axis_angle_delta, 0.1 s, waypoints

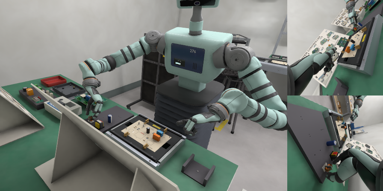R 622 -140 44, 47 0 -88, -1 100 0, 17, tips 13 19 104, 13 60 105, 5 36 62. L 491 244 66, 42 -5 -91, -80 45 -39, 0, tips 54 -81 67, 19 -43 63, 4 -43 66. Camera 972 413 448, -70 -56 -43, -65 76 7

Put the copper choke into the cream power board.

right position: 0.0 0.0 -1.2; rotation: 0.27 0.87 -0.42 0.5; gripper: 1.8; thumb: 0.0 -0.1 0.0; index: 0.0 0.1 0.0; middle: 0.0 0.0 -0.1
left position: 0.0 0.0 0.0; thumb: 0.0 0.0 0.0; index: 0.0 0.0 0.0; middle: 0.0 0.0 0.0
